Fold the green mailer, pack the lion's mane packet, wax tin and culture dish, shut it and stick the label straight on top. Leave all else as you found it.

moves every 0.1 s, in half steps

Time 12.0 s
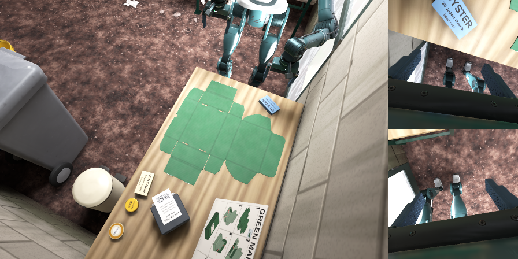C563 R526697491501600500407501536110e472651543 L598715422500600500406500535110e654680468

hold
hold
B500498502
B500495504
B501491507
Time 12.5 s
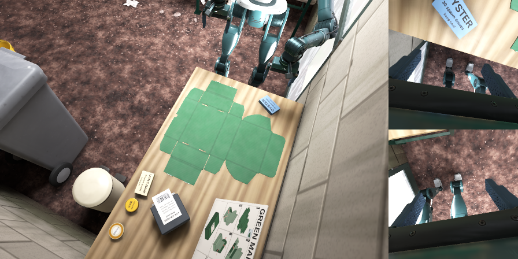C563 R525697491501600500406501535110e471651543 L598715422500600500406500535110e653680469

B501489508
B501487510
B502485512
B502482515
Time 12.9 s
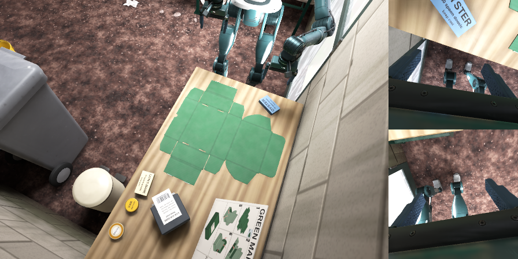C563 R522697490501600500405501532110e467651540 L597715424500600500405500532110e651680472

B502479517
B502477518
B503475519
B503473521
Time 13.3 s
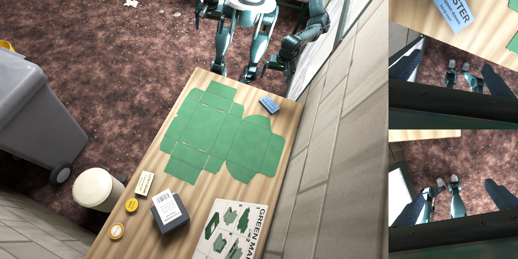C563 R517697488501600500404501527110e459651536 L595715426500600500404500526110e647680477

B503472523
B503469525
B503467526
B504466527
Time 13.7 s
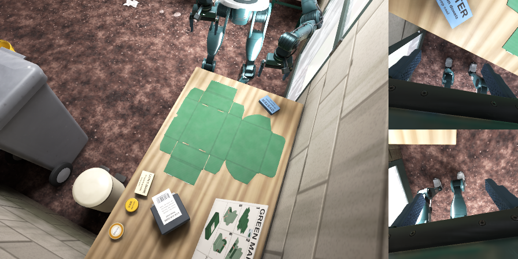C563 R511697486501600500402501521110e449651529 L592715429500600500402500520110e640680484

B504465528
B504464529
B504462530
B505461531
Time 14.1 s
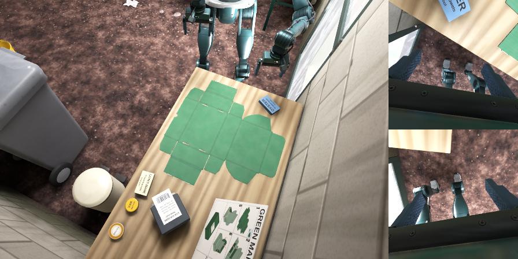C563 R503697482501600500401501512110e438651520 L589715432500600500401500512110e632680491

B505460532
B505460532
B504459533
B504459533
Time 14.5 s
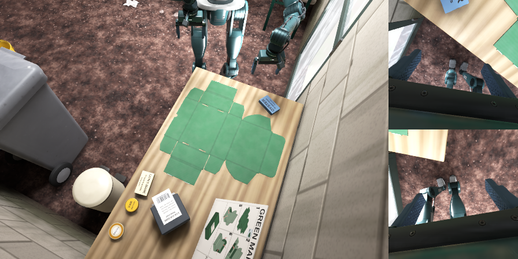C563 R493697477501600500400501501110e426651508 L585715436500600500400500501110e622680498

B505459533
B505459533
B505459532
B505459532
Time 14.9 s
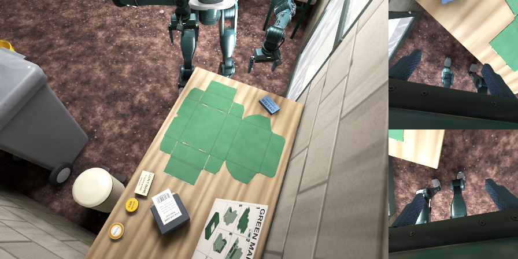C563 R486697471501600500400501493110e415651496 L581715439500600500400500493110e612680505

B505460532
B504460532
B504461531
B504462530
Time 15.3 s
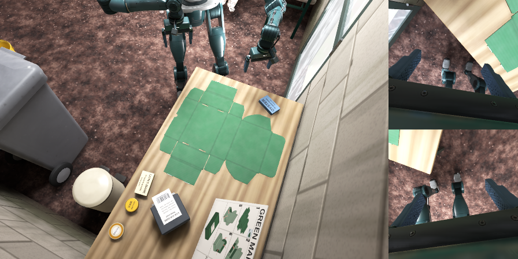C563 R478697464501600500402501483110e406651483 L575715442500600500402500482110e601680510

B504464529
B504465528
B504466527
B504468526
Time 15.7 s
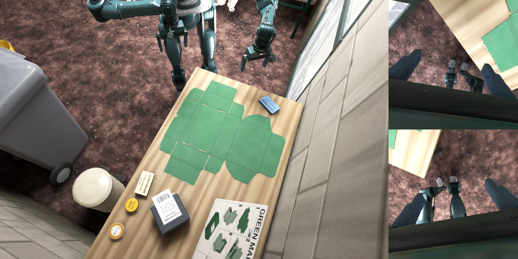C563 R473697458501600500403501475110e399651470 L571715444500600500403500474110e591680513

B503470525
B503471523
B503473521
B502476519
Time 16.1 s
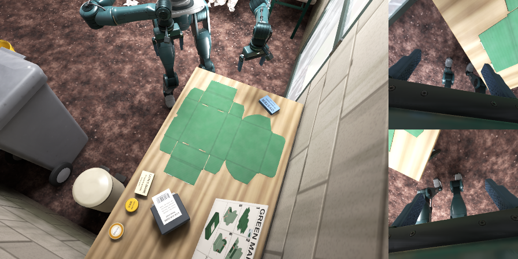C563 R468697453501600500405501468110e394651459 L568715445500600500405500468110e582680516

B502478518
B502480516
B502482514
B501485512
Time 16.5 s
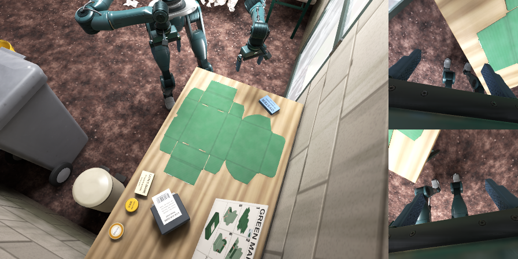C563 R466697449501600500407501464110e391651452 L566715445500600500407500464110e576680517

B501487510
B501490508
B501492506
B501495504
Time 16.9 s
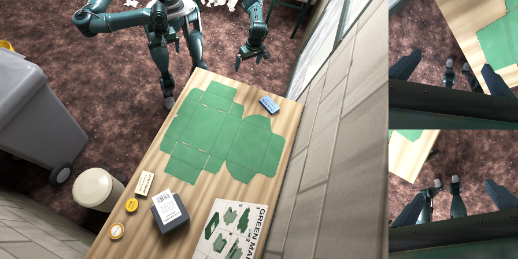C563 R464697447501600500408501462110e389651448 L564715446500600500408500462110e573680518

hold
B500499501
B501497503
B503494505
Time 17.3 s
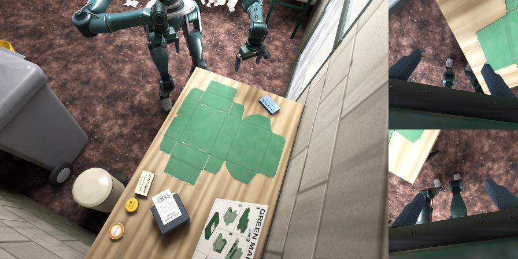C563 R464697446501600500408501461110e389651447 L564715446500600500408500461110e573680518

B504491508
B506488510
B507485512
B508483514
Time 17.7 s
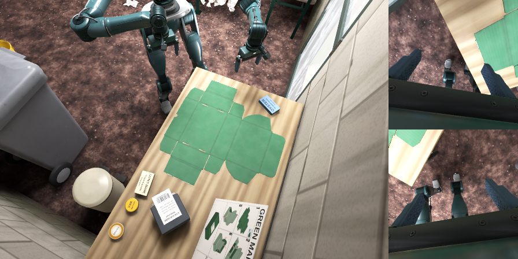C563 R464697442501600500409501459110e389651441 L563715444500600500409500458110e570680517

B509481516
B511479519
B512476521
B513474522
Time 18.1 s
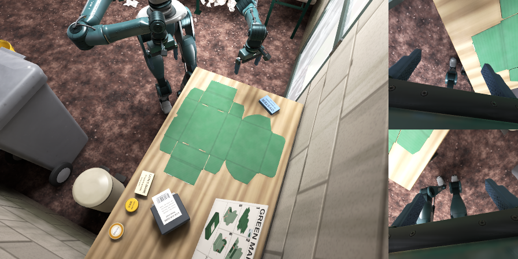C563 R463697434501600500412501453110e388651429 L563715442500600500412500453110e565680515

B514471524
B515470526
B516468528
B517466529
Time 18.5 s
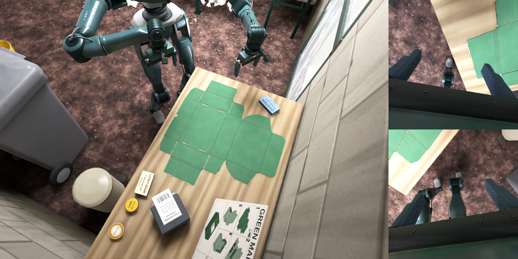C563 R463697423501600501415501447110e389651413 L562715439500600500416500446110e559680512

B518464530
B519463531
B519463532
B520462533
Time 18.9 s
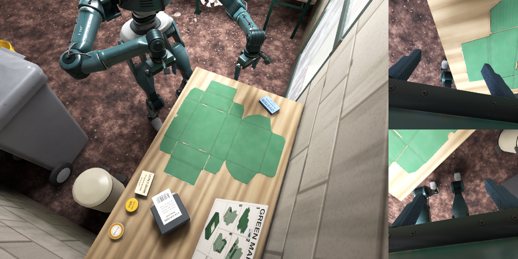C563 R464697409501600501421501439110e391651393 L561715434500600500421500439110e551680507

B520461533
B520460534
B520460535
B521460535
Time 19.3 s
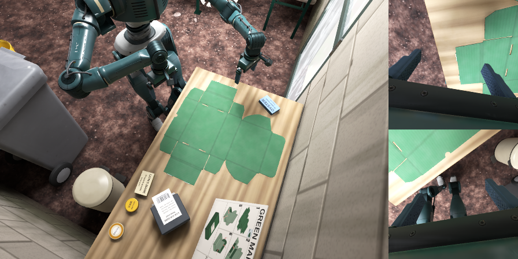C563 R466697395501600501427501431110e395651371 L560715430500600500427500431110e543680501

B521460534
B521459534
B521460535
B520460535
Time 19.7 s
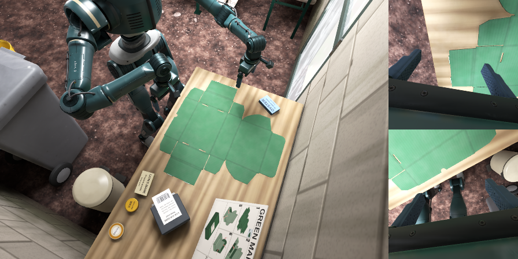C563 R470697381501600501435501424110e402651350 L560715425500600500435500424110e536680494

B520461534
B519462532
B519463531
B518464530
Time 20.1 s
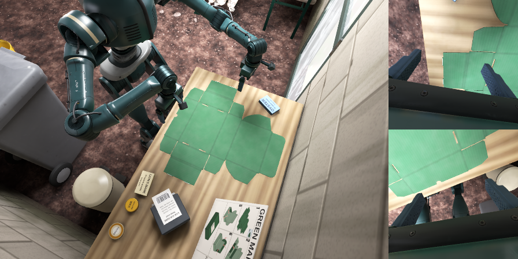C563 R475697368501600501442501418110e410651331 L560715420500600500442500418110e530680487

B517466529
B517468528
B516469527
B515471525
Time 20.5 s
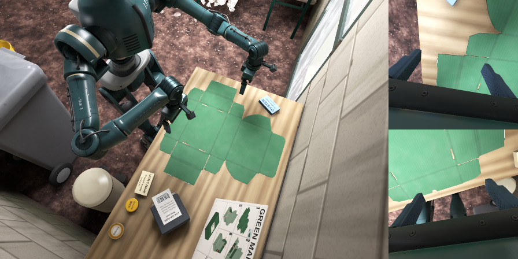C563 R481697357501600501449501414110e419651315 L561715416500600500449500414110e525680480

B513473523
B512474522
B511477520
B510480518
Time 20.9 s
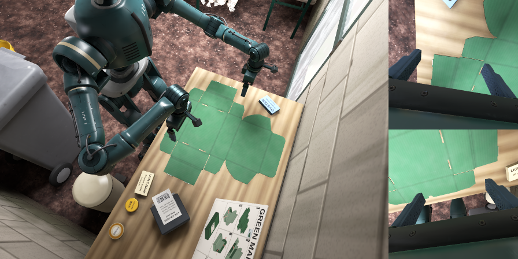C563 R484697351501600501454501411110e427651303 L562715414500600500454500411110e522680475

B509482515
B508484513
B507487511
B505490509
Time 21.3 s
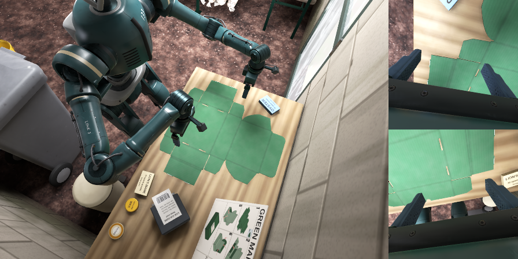C563 R488697345500600501458501409110e432651295 L562715412500600500458500409110e520680471

B503492507
B502495504
hold
hold
